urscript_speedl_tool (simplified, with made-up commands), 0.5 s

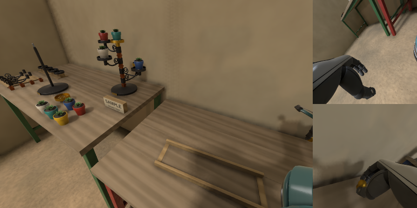R 737 455 425, 8 98 18, 99 -10 11, 20, tips 15 27 124, 21 62 125, 4 61 125. L -257 710 -435, 0 100 0, 65 0 -76, 49, tips 15 -15 124, 21 -79 126, 4 -79 125. Base. Head -41 33. Camera 1133, 0 54 84, 100 0 0

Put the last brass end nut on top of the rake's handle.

right: speedl(in_tool([0.022, -0.167, -0.056, 0.10, 0.07, -0.63]), a=5)
right: rq_move(242)
right: set_thumb([0.000, 0.008, -0.002])
right: set_index([-0.001, -0.003, 0.000])
right: set_middle([0.000, -0.003, 0.001])
left: speedl(in_tool([0.000, 0.000, 0.000, 0.00, 0.00, 0.00]), a=5)
left: rq_move(124)
left: set_thumb([0.000, 0.000, 0.000])
left: set_index([0.000, 0.000, 0.000])
left: set_middle([0.000, 0.000, 0.000])
set_base([0.000, 0.000, 0.000])
set_head([0.00, 0.00])
